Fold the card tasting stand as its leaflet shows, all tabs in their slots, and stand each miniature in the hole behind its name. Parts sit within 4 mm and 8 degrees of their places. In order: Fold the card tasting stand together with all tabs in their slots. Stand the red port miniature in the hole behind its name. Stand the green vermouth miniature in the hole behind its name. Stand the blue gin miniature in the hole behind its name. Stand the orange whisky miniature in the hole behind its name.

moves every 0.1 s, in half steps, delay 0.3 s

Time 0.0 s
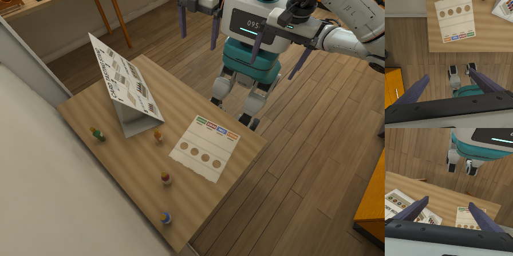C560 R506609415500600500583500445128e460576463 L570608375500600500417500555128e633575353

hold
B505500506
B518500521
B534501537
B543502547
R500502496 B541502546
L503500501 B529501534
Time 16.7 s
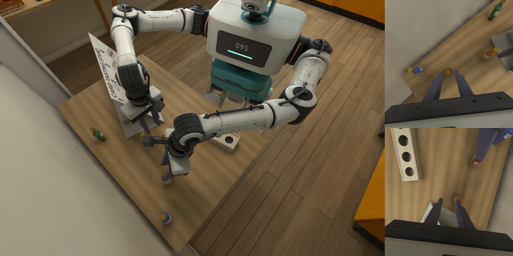C560 R460650337500600500431500428040e442587409 L478651294467594490472500596039e570597327

R483504491 L492524498
L495514499
L497504499
hold
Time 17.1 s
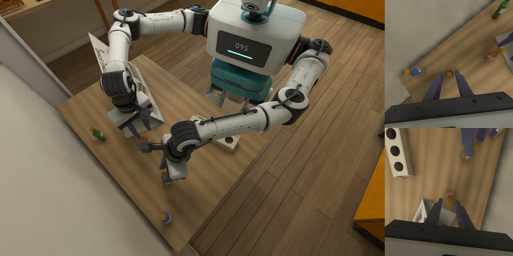C560 R452651333501600500431500428040e443589407 L477657293467594490471500596039e568600328

L500500500500500500460
hold
hold
hold
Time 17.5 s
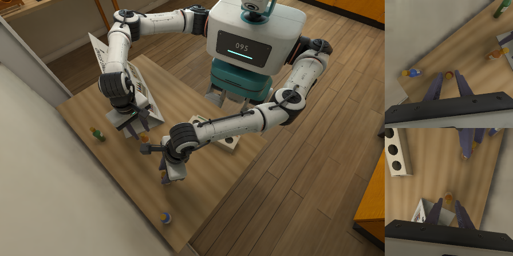C560 R452651333500600500431500427040e443589407 L476659293467594490471500596039e567601329

hold
hold
hold
hold
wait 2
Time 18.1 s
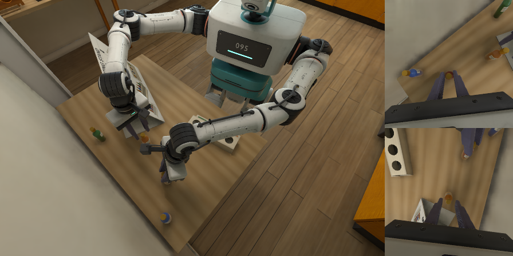C560 R452651333500600500431500427040e443589407 L476659293467594490471500596017e567601329

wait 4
R500488500
R503478505499500503500
R519472524497500506500
R534476545496500509500
R543488558494500513500
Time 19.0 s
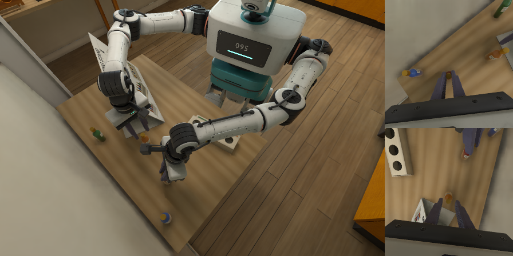C560 R453648334499600499431499427040e443588408 L476659293467594490471500596017e567601329

R546500563495500515500
R541506557495500512500
R534506545496500509500e494486525
R523504531499500505500
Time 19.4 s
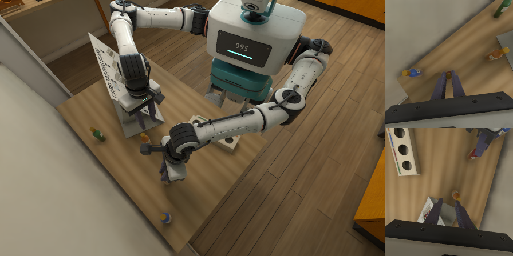C560 R461646344490599495432489428040e439584417 L476659293467594490471500596017e567601329

R513502518499500503500
R507502508
hold
hold
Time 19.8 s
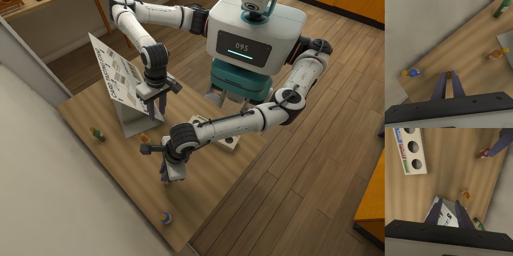C560 R466647352484598492433483428040e438582421 L476659293468594490471500596017e567601329

hold
R501488502 L501490502500498500500
R504474502 L504476502500494500500
R508450502 L507454508500486500500
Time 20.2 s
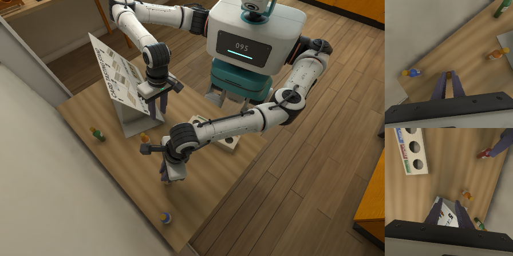C560 R466647352484598492433484428040e438582421 L476659293468594490471500596017e567601329

R512428505 L511440515500478500500
R514408508 L520442526500472500500e525454492
R517398509 L526456533500468500500e535460489
R518394508e530448499 L530474540500466500500e532470488
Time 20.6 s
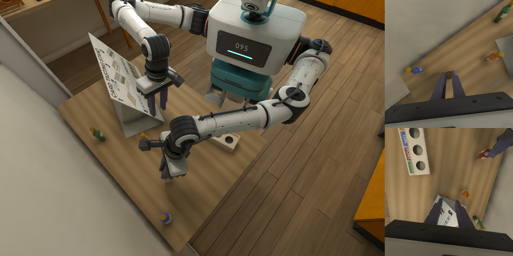C560 R468634353485598492433484428040e439578421 L478648296469594486459500591017e569596328

R513396506e537436504 L533486544502466499500e529476490
R495404503500506500500e537436515 L535494544502466499500e525478492
R471416498496512498500e527452522 L535496544502466499500e521480497
R437450491493518492500e502486522 L534498545502464499500e514480501
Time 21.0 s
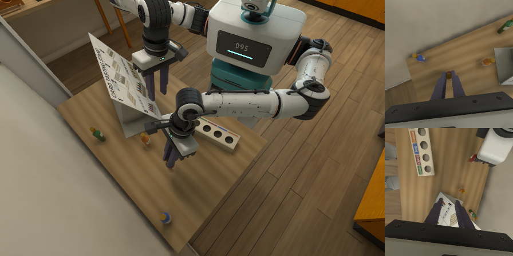C560 R471614354485599492433484428040e445567422 L484643303473594479440500580017e576588325

R407484483489524490500e482512520 L534496545500464500500
R393500479489526490500 L534498545500466500500
R395502478489526490500 L534498545502466499500
R395502478489528490500 L534498545502464499500
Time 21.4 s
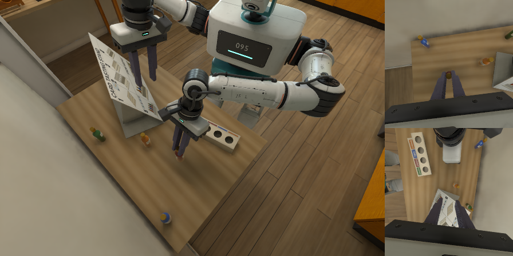C560 R459602352489599489423484438040e446562427 L491642313479594472421500561017e580583325

R393502479489528490500 L534498545502464499500
R395502478490526492500 L534498545502466499500
R397500479492526491500 L534496545500466500500e493482511
R404500480492524491500 L530496540500468500500e494478513
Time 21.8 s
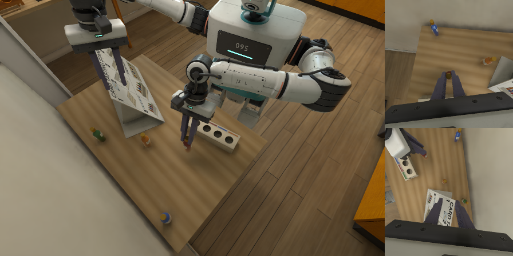C560 R433602347495598483410489459040e443567427 L500642324488594468406500535017e580580326

R413502482492522491500 L528498537502472499500
R423516483493520492500 L528498537502472499500
R433546484494518494500 L530500543500468500500
R444576487495514496500 L531502545500468500500
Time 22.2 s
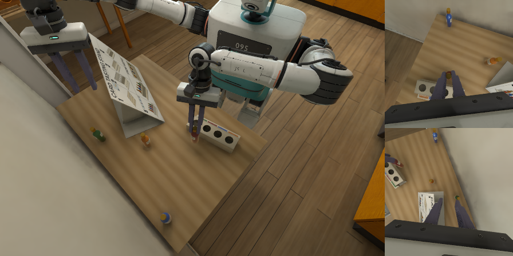C560 R415602344500598479404494474040e445570418 L505641332495594466401500515017e579576329

R463596492499510498500 L532504542500470500500
R478604494499506498500 L529508538502474499500
R484606496497504499500 L524510532502478499500
R485602497497504499500 L517510525500484500500
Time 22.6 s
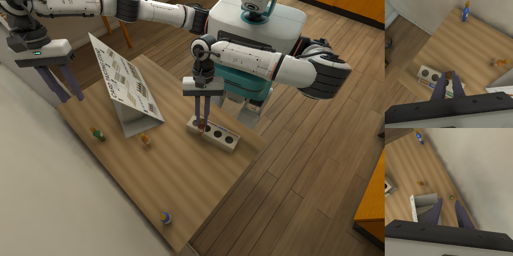C560 R403617342502597476401498484040e442578415 L512642341502594466400499492017e577574331

R487594498499504498500 L512508516500490500500
R489582497 L508504509502494499500
R489566497499502498500
R492548498
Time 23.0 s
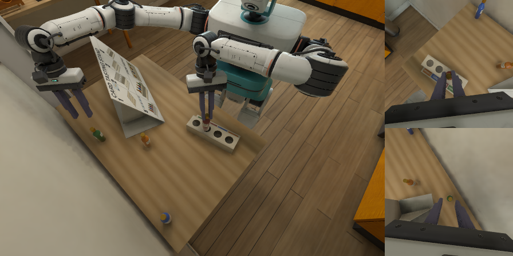C560 R400639341502597475401499487040e436588421 L516644347507594466402500479017e576574331

R496530500 L500500500
R498516501
hold
hold
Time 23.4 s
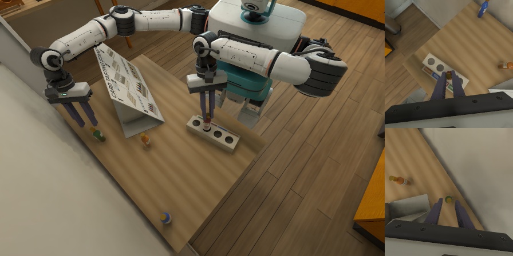C560 R398650341503597475401500488040e434593422 L517644347507594467402500478017e576574331

R500500500
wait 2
R501516497 L502502499
R500530493499502498500 L503508498
R500536493 L503518498
